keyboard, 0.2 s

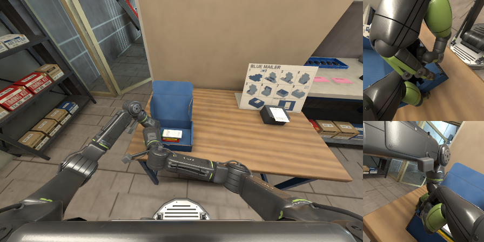R -176 533 331, -30 88 36, -18 -42 89, 0, tips 21 44 80, 17 49 124, 6 43 75, -10 40 66, -23 39 59. L -173 598 389, -25 97 7, -96 -26 8, 2, tips 16 -32 124, 17 -54 122, 6 -45 63, -10 -45 57, -22 -42 51. Base. Head 0 50. Camera 624, 0 77 64, 100 0 0

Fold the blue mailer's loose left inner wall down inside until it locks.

R> index 1 -2 0 L> x2 thumb -1 -1 -1 index -1 -4 1
